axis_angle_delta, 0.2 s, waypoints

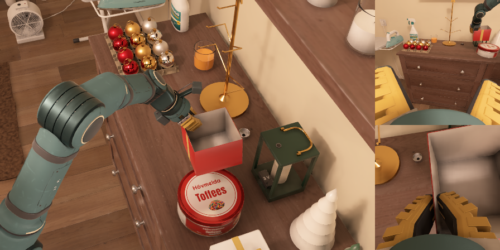R 297 -695 1066, -10 -61 -79, -100 5 9, 0. L 510 52 1148, 15 -98 -11, -98 -13 -14, 87. Camera -456 -356 2030, 59 -25 -77, -36 -93 3

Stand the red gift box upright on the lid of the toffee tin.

right position: -4.8 0.8 -0.8; rotation: 0.40 0.80 -0.44 0.3; gripper: 0.0
left position: 0.0 0.0 0.0; gripper: 8.7
